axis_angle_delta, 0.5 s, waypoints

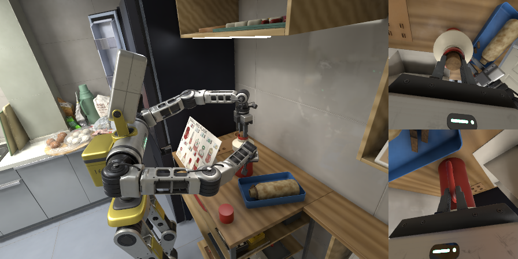R 577 88 962, 12 60 -79, -98 20 0, 14. L 596 176 1089, 0 0 -100, 23 -97 0, 34. Base. Camera 303 -752 1630, 3 89 -46, 99 -9 -12

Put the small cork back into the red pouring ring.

right position: 0.0 0.0 0.0; rotation: -0.01 -0.70 0.71 0.2; gripper: 0.1
left position: 0.0 0.0 0.4; rotation: 0.41 0.89 0.20 0.1; gripper: 5.4
base: 0.0 0.0 0.0
